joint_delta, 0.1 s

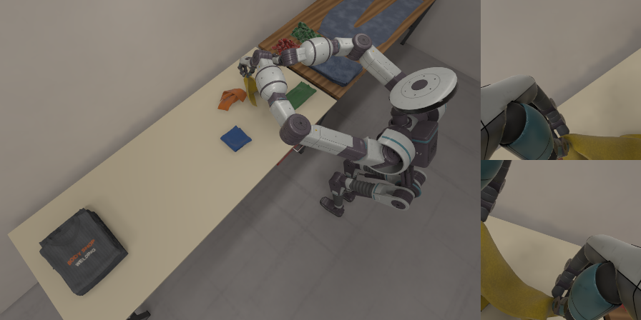R joints 134 12 -91 76 59 -92 87, 911 74 988, 3 -2 -100, 91 -42 3, 0, tips 22 51 152, 30 69 154, 6 69 153. L joints 144 37 -103 72 83 -59 34, 987 226 1031, 3 0 -100, -100 8 -3, 0, tips 21 -50 151, 29 -71 154, 6 -70 153. Torso joints 297. Base. Camera 270 1105 2178, 27 -33 -90, -74 -68 2

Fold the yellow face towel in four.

R506532514511505532438501t501505498i499495498m500499500 L506490504497499489511499t501494498i500505498m500500500 B500500500
